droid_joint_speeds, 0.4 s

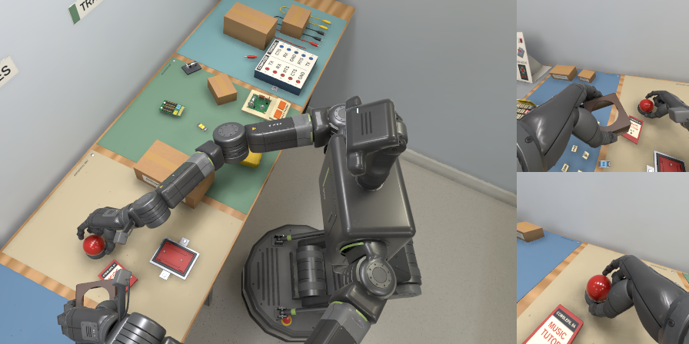R joints 84 -3 -72 54 24 -64 94, 722 90 40, 34 36 -87, 89 -41 18, 44, tips 16 7 125, 15 88 126, 6 44 65, -10 42 58, -22 41 52. L joints 104 53 -75 80 87 -65 48, 639 273 200, 8 -49 -87, -98 -18 0, 72, tips 16 -5 124, 21 -92 125, 4 -92 125, -13 -93 122, -27 -91 109. Torso joints 213. Base. Camera 401 429 1041, -11 -50 -86, -99 1 12

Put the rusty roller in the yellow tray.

[0.09, 0.02, -0.07, 0.02, 0.11, -0.03, 0.02, 0.51, -0.002, 0.001, 0.000, -0.002, -0.001, 0.000, 0.000, -0.001, 0.013, 0.000, -0.006, 0.014, 0.001, -0.003, 0.010, 0.00, 0.00, 0.00, 0.00, 0.00, 0.00, 0.00, 0.40, 0.000, 0.000, 0.000, 0.000, 0.000, 0.000, 0.000, 0.000, 0.000, 0.000, 0.000, 0.000, 0.000, 0.000, 0.000, 0.001, 0.000, 0.000, 0.000]
